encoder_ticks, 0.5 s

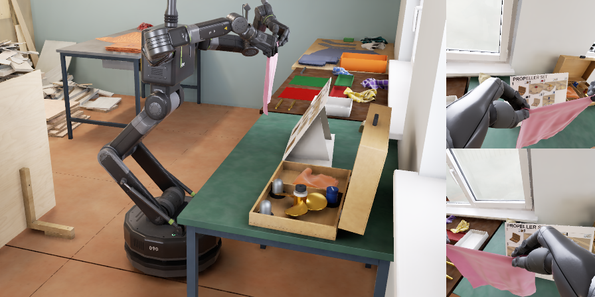R joints 129 62 -108 101 115 -46 52, 513 -188 1189, -1 70 -71, 100 1 0, 0, tips 18 42 126, 26 54 127, 6 51 126, -10 41 62, -21 40 56. L joints 79 37 -43 107 71 -75 79, 509 49 1189, 1 -74 -67, -100 -1 0, 0, tips 18 -42 125, 25 -53 126, 7 -47 124, -10 -43 56, -22 -42 51. Torso joints 283. Base. Camera 904 -2218 1556, -26 90 -36, 96 28 2
3510,2757,822,3203,3353,1528,2637,0,18,42,126,26,54,127,6,51,126,-10,41,62,-21,40,56,2950,2465,1560,3271,2857,1193,2945,0,18,-42,125,25,-53,126,7,-47,124,-10,-43,56,-22,-42,51,283,0,0,2048

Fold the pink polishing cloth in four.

3509,2762,824,3199,3355,1523,2631,0,15,51,124,23,48,125,6,48,125,-10,41,62,-21,40,56,2950,2468,1561,3270,2859,1192,2943,0,17,-64,115,21,-41,121,5,-39,119,-10,-44,55,-21,-41,51,283,0,0,2048
